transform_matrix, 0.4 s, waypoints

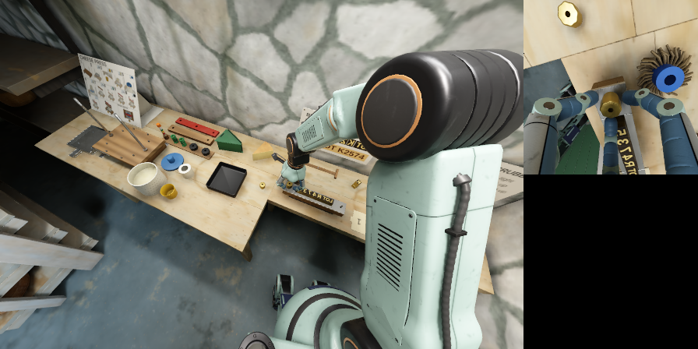R 417 163 75, 0 0 -100, 49 -87 0, 35, tips 0 -26 146, 22 12 146, -22 13 146. Base. Camera 41 221 717, 53 9 -84, 16 -99 0
matrix: 0.870 0.493 0.001 0.417 0.493 -0.870 0.000 0.163 0.001 0.000 -1.000 0.075; gripper: 0.035; thumb: 0.000 -0.026 0.146; index: 0.022 0.012 0.146; middle: -0.022 0.013 0.146
base: 0.000 0.000 0.000

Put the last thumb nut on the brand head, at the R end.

matrix: 0.866 0.501 0.002 0.417 0.501 -0.866 0.001 0.172 0.002 0.000 -1.000 0.106; gripper: 0.046; thumb: 0.000 -0.031 0.146; index: 0.027 0.016 0.146; middle: -0.027 0.015 0.146
